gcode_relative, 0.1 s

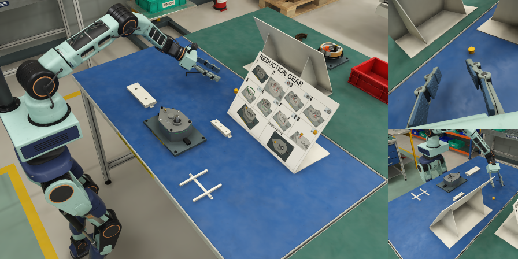R 800 20 64, 67 -51 -54, -60 -80 1, 60. Base. Camera -128 -1152 1057, 42 61 -67, 82 -57 -1

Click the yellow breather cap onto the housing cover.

G91 G1 X7.4 Y-22.5 Z-1.4 A0.3 B0.4 C-0.3 S59.8
